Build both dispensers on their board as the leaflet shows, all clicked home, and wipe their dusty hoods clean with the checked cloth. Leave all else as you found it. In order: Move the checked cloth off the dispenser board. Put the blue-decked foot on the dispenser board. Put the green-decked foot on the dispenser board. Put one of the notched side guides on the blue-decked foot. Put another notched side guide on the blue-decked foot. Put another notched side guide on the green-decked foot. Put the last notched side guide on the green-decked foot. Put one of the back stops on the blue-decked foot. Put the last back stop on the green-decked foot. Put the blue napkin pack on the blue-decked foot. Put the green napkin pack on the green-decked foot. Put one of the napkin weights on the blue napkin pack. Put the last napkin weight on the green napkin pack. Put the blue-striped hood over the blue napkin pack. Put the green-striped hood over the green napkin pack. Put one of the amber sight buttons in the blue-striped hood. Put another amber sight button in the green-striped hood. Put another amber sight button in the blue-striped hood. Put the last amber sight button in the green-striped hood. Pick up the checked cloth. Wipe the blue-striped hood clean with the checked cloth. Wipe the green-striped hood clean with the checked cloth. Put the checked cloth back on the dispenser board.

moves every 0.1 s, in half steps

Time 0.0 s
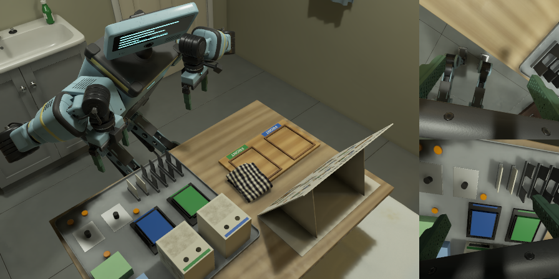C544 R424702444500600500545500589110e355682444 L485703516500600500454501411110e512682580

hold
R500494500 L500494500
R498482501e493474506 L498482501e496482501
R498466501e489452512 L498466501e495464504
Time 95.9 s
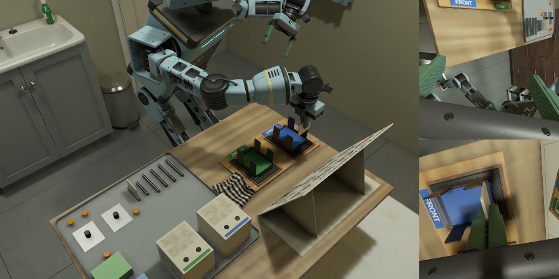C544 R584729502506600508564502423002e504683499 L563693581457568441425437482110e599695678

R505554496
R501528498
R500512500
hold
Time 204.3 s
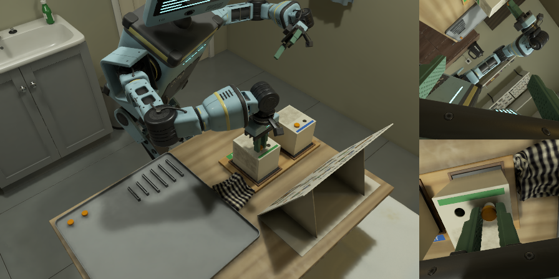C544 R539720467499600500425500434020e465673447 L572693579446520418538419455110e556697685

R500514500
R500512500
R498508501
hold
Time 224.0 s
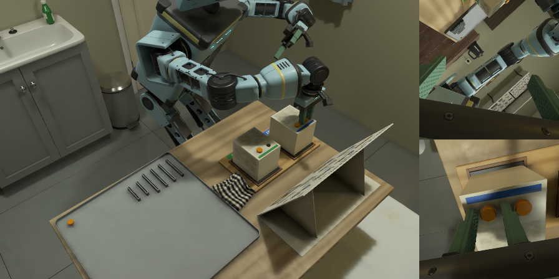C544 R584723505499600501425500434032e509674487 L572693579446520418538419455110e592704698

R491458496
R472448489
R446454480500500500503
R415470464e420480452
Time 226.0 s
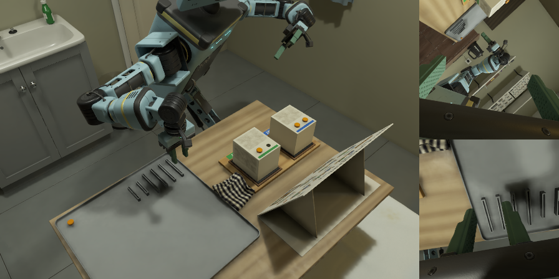C544 R468721458499600501425500434035e401686489 L572693579446520418538419455110e592704698

R371526449e434484569
R369526448e447488561
R371524447498500501500e460500551
R373526449e472502539
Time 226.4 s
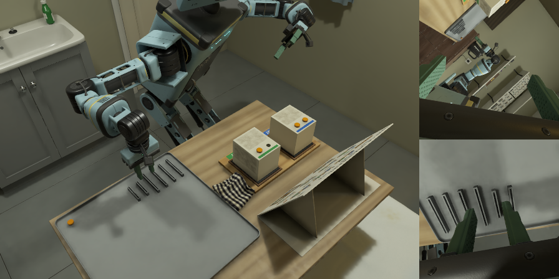C544 R444726448500600501425501434035e389684502 L572693579446520418538419455110e592704698

R371528449e480504531
R369526448e486502523
R371526449e495502505
R371526447e503502495
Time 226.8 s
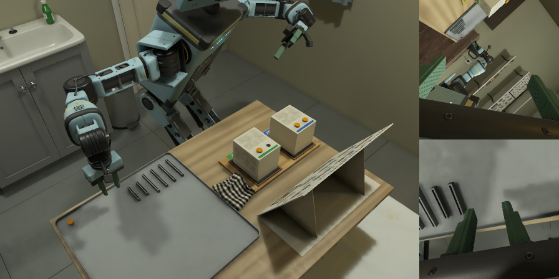C544 R413732435500600501425501434035e386685507 L572693579446520418538419455110e592704698

R373528447e512504482
R382526450
R392522456
R419516465
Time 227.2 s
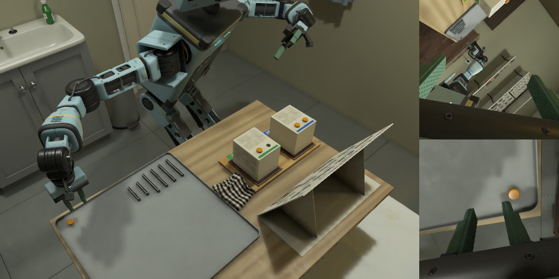C544 R387737425501600501425501434035e390685501 L572693579446520418538419455110e592704698

R449510475499500502500
R478506488
R495502495
hold
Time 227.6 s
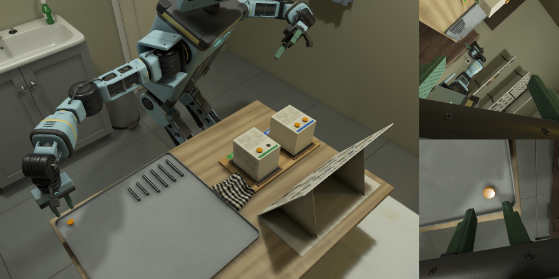C544 R380739422500600501425500434035e393684498 L572693579446520418538419455110e592704698

hold
hold
hold
R503500497
hold
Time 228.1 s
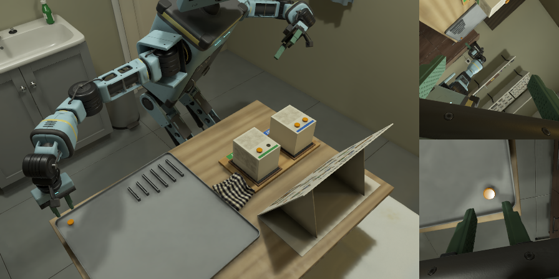C544 R380739422500600501425500434035e393684497 L572693579446520418538419455110e592704698

hold
hold
R500514500
R499528498
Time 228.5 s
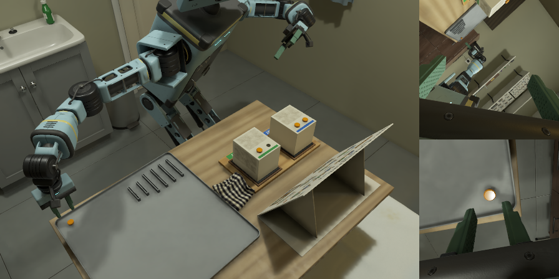C544 R380739421500600501425500434035e393684497 L572693579446520418538419455110e592704698

R499540498
R499546498
R500546500e503522497 Le498500501
R500540500
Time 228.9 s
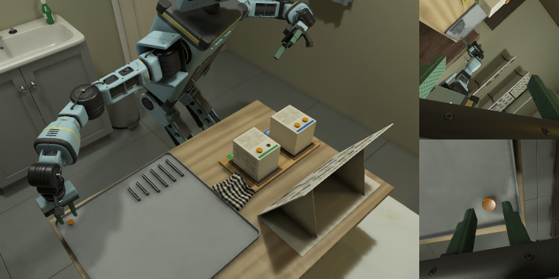C544 R380749421500600501425500434035e394688496 L572693579446520418538419455110e592704698

R500530500
R500520500
R500512500
R500506500
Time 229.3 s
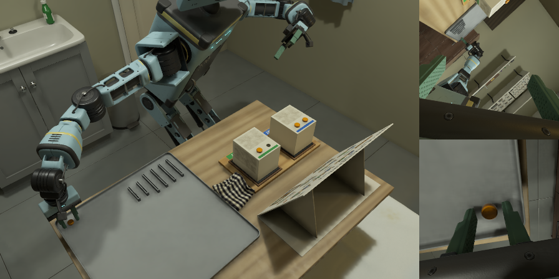C544 R380754421500600501425500434035e395690496 L572693579446520418538419455110e592704698

R500502500
hold
R500500500500500500475
hold
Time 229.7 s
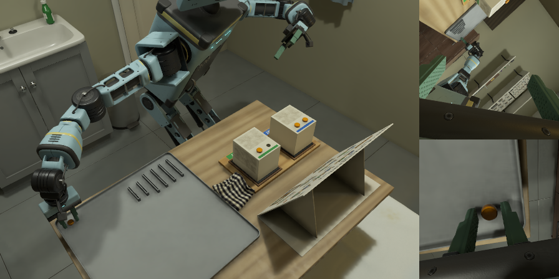C544 R380754421500600501425500434024e395690496 L572693579446520418538419455110e592704698

hold
hold
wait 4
R499500502
hold
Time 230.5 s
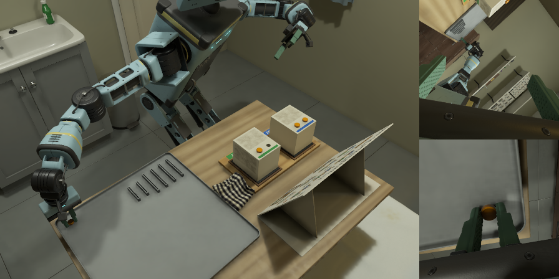C544 R380754421500600501425500434020e394690496 L572693579446520418538419455110e592704698

hold
hold
R504480501
R516458504
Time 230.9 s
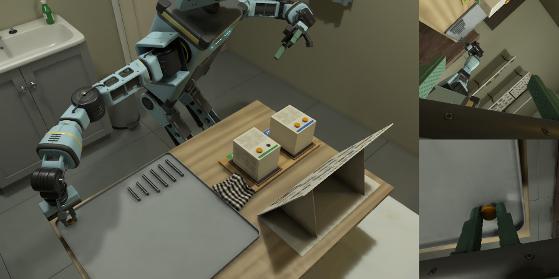C544 R380753421500600501425500434020e394689497 L572693579446520418538419455110e592704698

R543448513
R573450523e474490532
R602456531e476496532
R622464536e482494526
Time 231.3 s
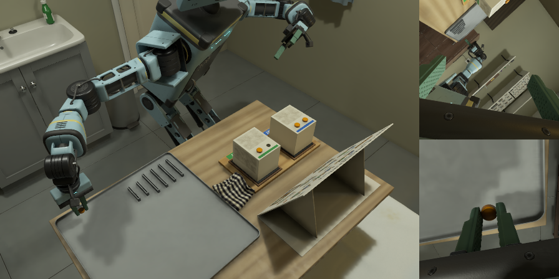C544 R394742426499600500425499434020e389686503 L572693579446520418538419455110e592704698

R634468541501500498500e490496515
R632470541e499496502
R632470541e507500490
R636468540e516498477
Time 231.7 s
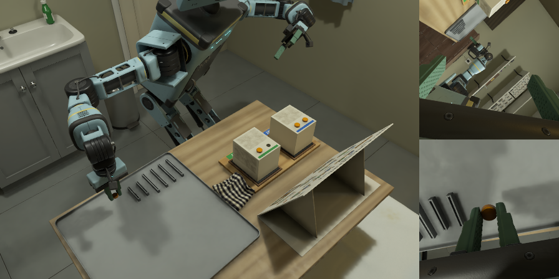C544 R422735435499600500425499434020e388685504 L572693579446520418538419455110e592704698

R636468540e522496469
R636468540e530494460
R636470540e540498451
R636468540
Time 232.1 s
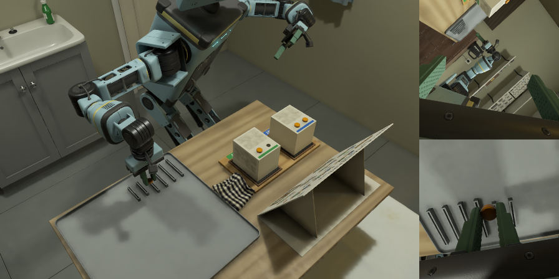C544 R451729444499600500425499434020e395684496 L572693579446520418538419455110e592704698

R634466541
R632468541
R634468541
R634468541
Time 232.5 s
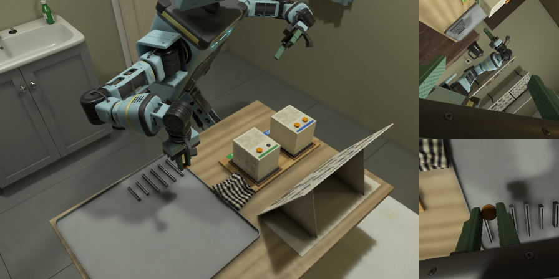C544 R479722453499600500425500434020e410682482 L572693579446520418538419455110e592704698

R632468541
R632468541
R632470541
R632470541e625480465
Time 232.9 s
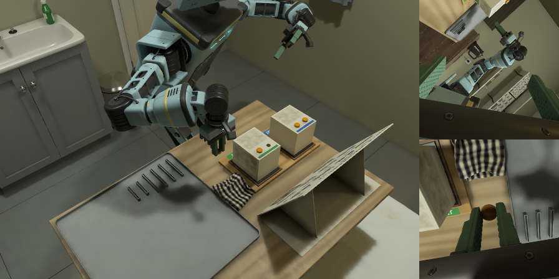C544 R507715462499600501425500434020e433679471 L572693579446520418538419455110e592704698

R634476541e626476477 Le500498500
R632484541e629478486
R624498540e620486497
R609510533
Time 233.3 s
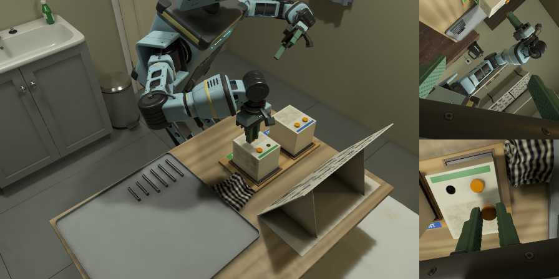C544 R535712471499600501425500434020e460675468 L572694579446520418538419455110e592704698

R577524524
R543532513
R518522505
hold
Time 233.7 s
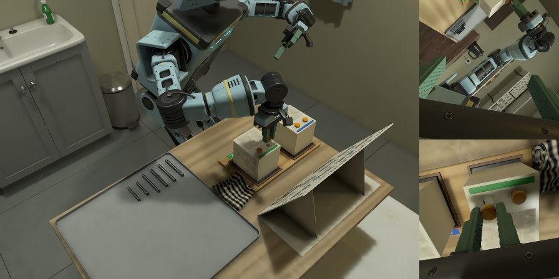C544 R547717475499600501425500434020e471676469 L572693579446520418538419455110e592704698

hold
hold
R501510498
R501518496
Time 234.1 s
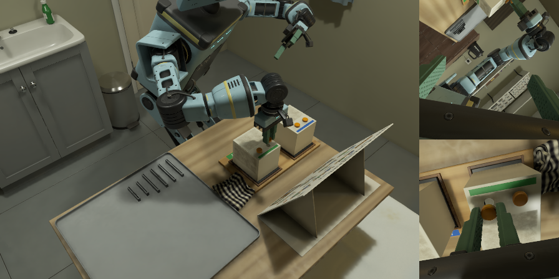C544 R547718475499600501425500434020e471676469 L572693579446520418538419455110e592704698

R501522498
R500520500498500501500
R500516500
R500512500
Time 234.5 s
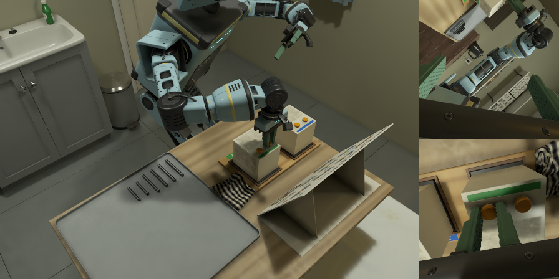C544 R547722474499600500425499434020e471678469 L572693579446520418538419455110e592704698

R498506501
hold
R499500498
hold
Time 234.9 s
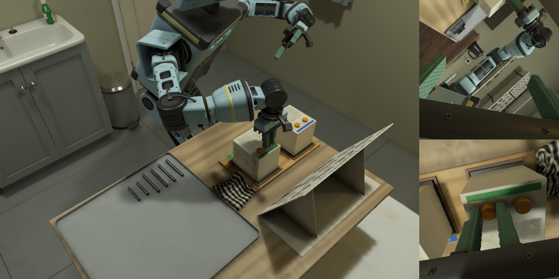C544 R547723474499600500425499434020e471678469 L572693579446520418538419455110e592704698

R502500499
R502500501
R500502500
R498506501
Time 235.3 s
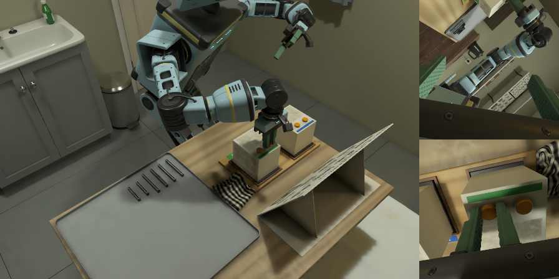C544 R547723474499600500425499434020e471678469 L572693579446520418538419455110e592704698

R498508501
R500508500
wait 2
R500500500
R500492500
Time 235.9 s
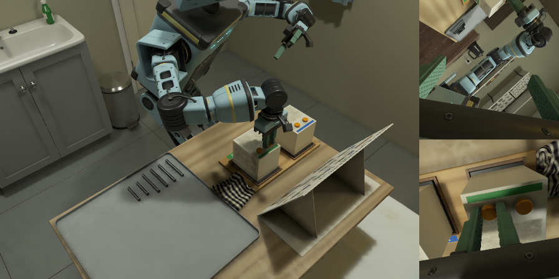C544 R547723474499600500425499434020e471678469 L572693579446520418538419455110e592704698

R500490500
hold
R500494500500500500500
hold
hold
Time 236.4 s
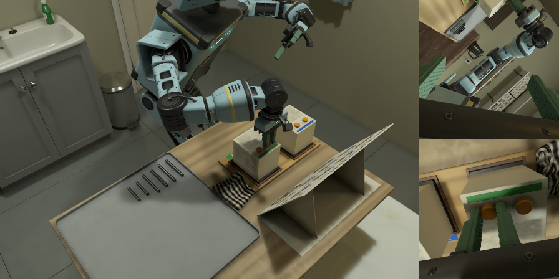C544 R547722474499600500425500434020e471678469 L572693579446520418538419455110e592704698

R500502500
R500506500500500500514
R500504500500500500512
hold
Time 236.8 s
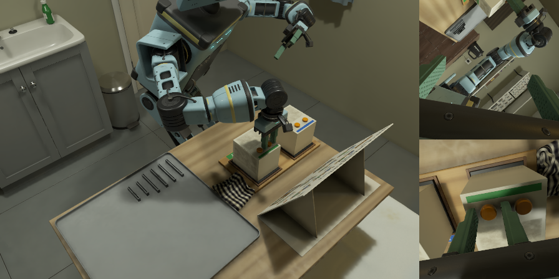C544 R547723474499600500425500434032e471678469 L572693579446520418538419455110e592704698

hold
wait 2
R498482499500496500500
R495464495498492501500
R486456487498482499500
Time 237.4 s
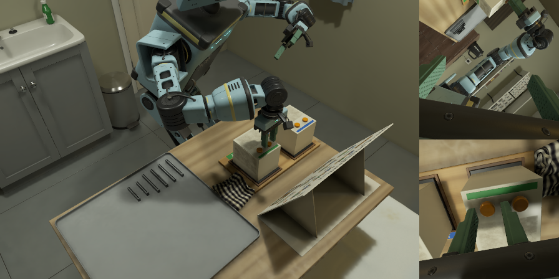C544 R546719474499600500427499432032e471677469 L572693579446520418538419455110e592704698

R478460481497468497511
R467470470496452495500
R459482464496438493526
R453492459495432491500e436500495
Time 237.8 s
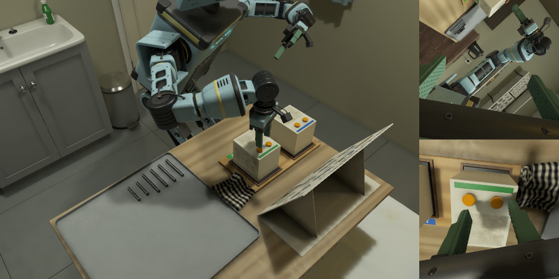C544 R540712468504600498453500411057e463676468 L572693579446520418538419455110e592704698

R453498457497428490530e433502498
R451504458499426490500
R451510458499426490515
R451526458499426490500
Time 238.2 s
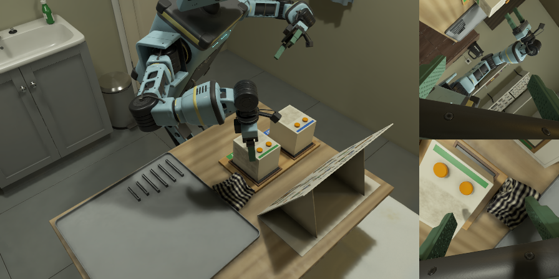C544 R530713459512599501505500400093e449678468 L572693579446520418538419455110e592704698

R451544460502428491500
R455562465504434491500
R462572469504442493500
R471564477503456495500
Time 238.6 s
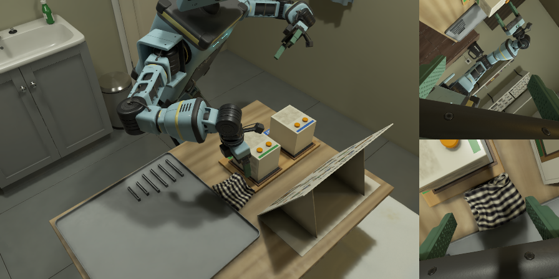C544 R520725451516598511552501414093e439682470 L572693579446520418538419455110e592704698

R481544485501472498500
R492522494
R498506499500496500500
hold
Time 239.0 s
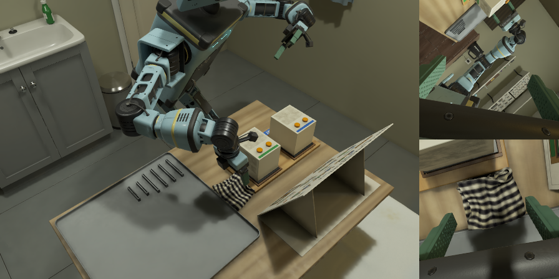C544 R518731449516598513562501422093e437683470 L572693579446520418538419455110e592704698

hold
R500526500
R500556500500502500500
R500574500
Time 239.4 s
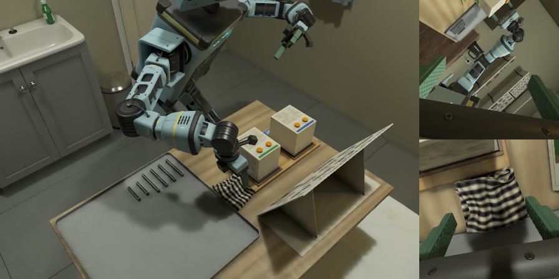C544 R518737450515598514562501422093e437684470 L572693579446520418538419455110e592704698

R500576500
R500568500e504504499
R500556500e504502499
R500538500e504504499
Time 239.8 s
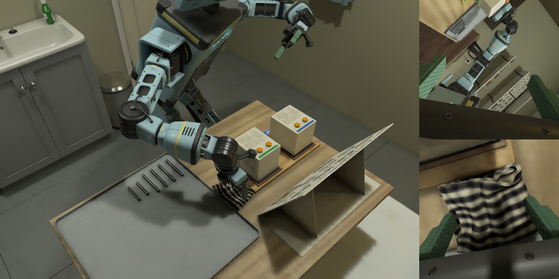C544 R518751450516598514562501421093e438686470 L572693579446520418538419455110e592704698

R498528501e502506499
R499514498e502502499
Re502502499
hold
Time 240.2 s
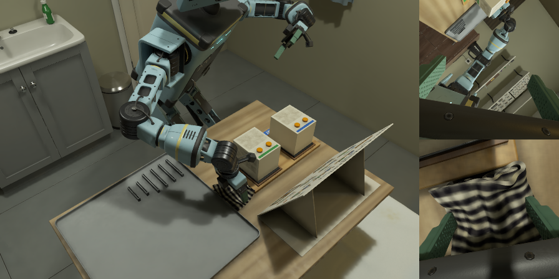C544 R518754450516598514562501421093e438687470 L572693579446520418538419455110e592704698

R500506500498500501490
hold
hold
R499504498500500500497
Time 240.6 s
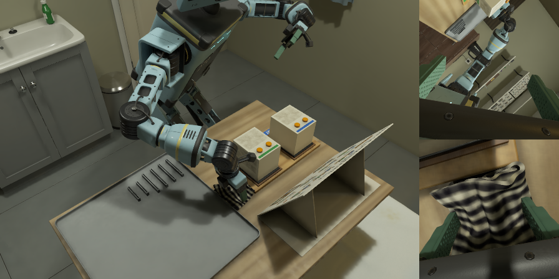C544 R518754450516598513562501421083e438687470 L572693579446520418538419455110e592704698

hold
hold
R500506500500500500490
hold
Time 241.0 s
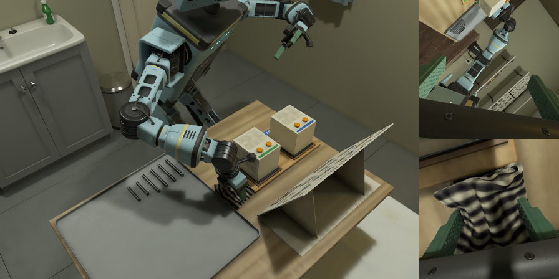C544 R518754450516598514562501421071e438687470 L572693579446520418538419455110e592704698

hold
hold
R500504500498500501490
hold
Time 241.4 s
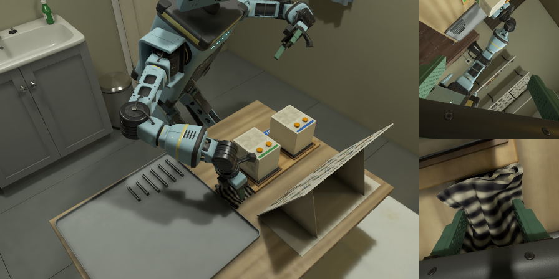C544 R518754450516598513562501421061e438687470 L572693579446520418538419455110e592704698

R499504498499500498497
hold
R498506501500500500500
hold
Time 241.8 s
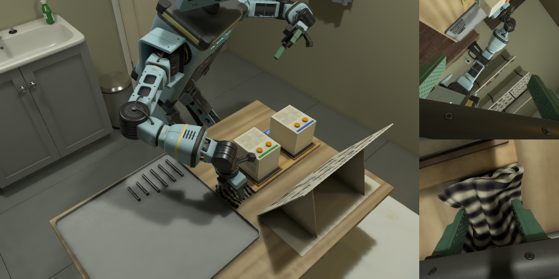C544 R518754450516598514562501421059e438687470 L572693579446520418538419455110e592704698

R500504500498500501490
hold
R499504498500500500500
hold
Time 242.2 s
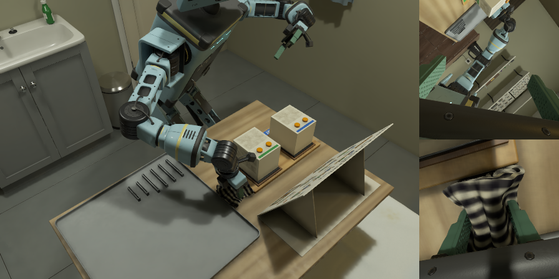C544 R518754450516598513562501421049e438687470 L572693579446520418538419455110e592704698

R500506500500500500490
hold
R500504500500500500497
hold
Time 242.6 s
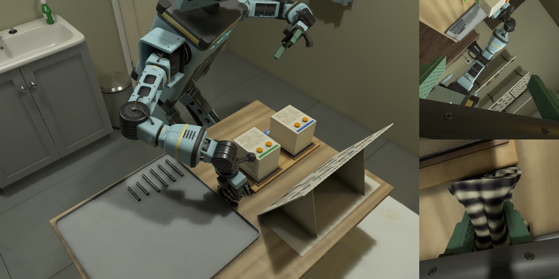C544 R518754450516598513562501421037e438687470 L572693579446520418538419455110e592704698

R499504498500500500490
hold
hold
hold
R500504500500500500490
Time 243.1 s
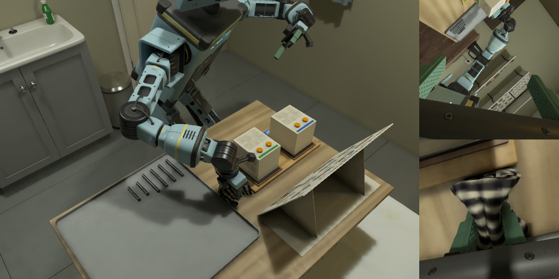C544 R518754450516598514562500421024e438687470 L572693579446520418538419455110e592704698

R500504500500500500490
R498504501499500502492
hold
R500506500500500500500
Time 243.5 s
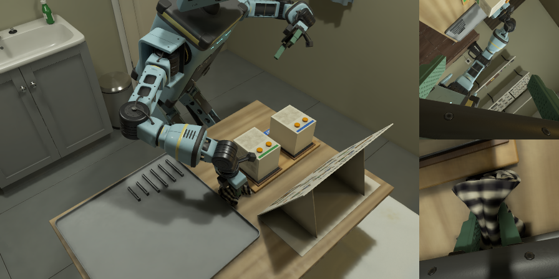C544 R518754450516598513562500421022e438687470 L572693579446520418538419455110e592704698

hold
R500504500500500500490
R500504500500500500490
R500504500500500500490
R500506500500500500490
R500506500501500502490
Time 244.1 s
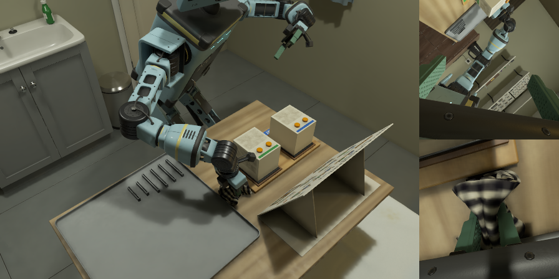C544 R518754450516598513562500421021e438687470 L572693579446520418538419455110e592704698

hold
hold
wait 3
R500488500
R499466498
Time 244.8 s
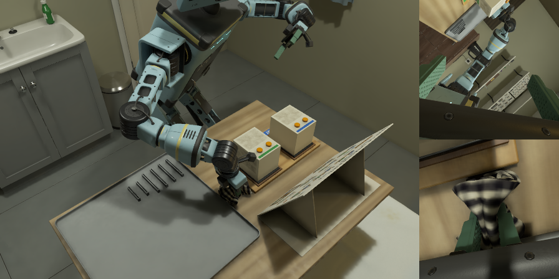C544 R518754450516598513562501422021e438687470 L572693579446520418538419455110e592704698

R501436498498500501500
R505412496497500505500
R514406492489498513500
R523414485483498521500
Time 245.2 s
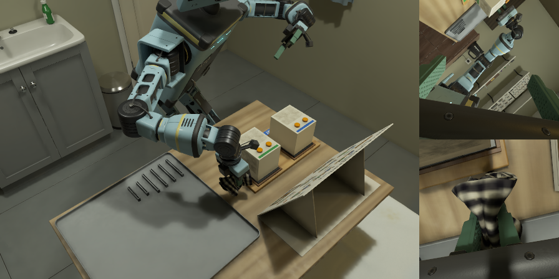C544 R519737448512599509562500422021e440684469 L572693579446520418538419455110e592704698

R523436487483498521500
R521458494488498518500
R526482509
R534494524
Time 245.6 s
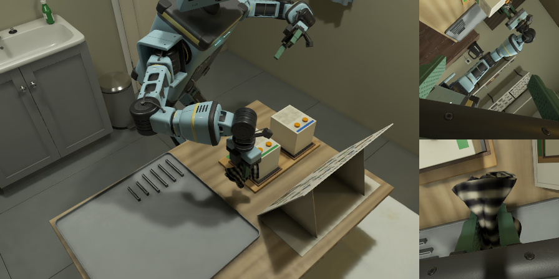C544 R524727447500600501563501423020e450681468 L572693579446520418538419455110e592704698

R535500529
R533500528
R524502520
R516502512
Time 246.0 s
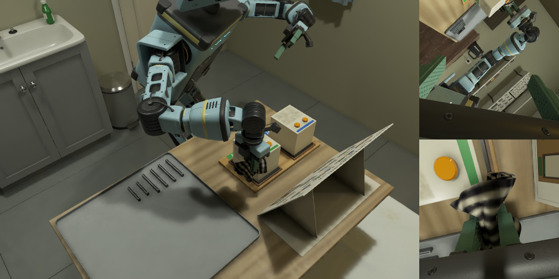C544 R531727453499600500563501423020e456681468 L572693579446520418538419455110e592704698

hold
R503500503
hold
hold
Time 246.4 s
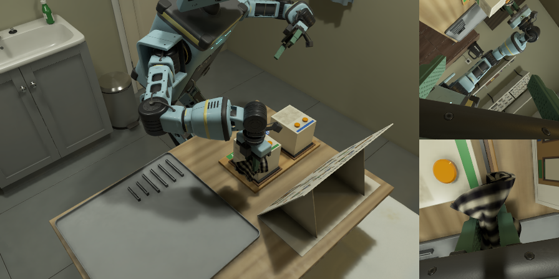C544 R531727453499600500563501422020e456681468 L572693579446520418538419455110e592704698

hold
hold
hold
R479500529
R456500558
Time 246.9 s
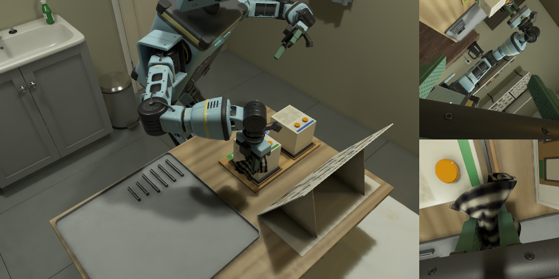C544 R530727455499600500563501423020e454681468 L572693579446520418538419455110e592704698

R437500580
R433500586
R437500580e439496511
R452500564e451494510
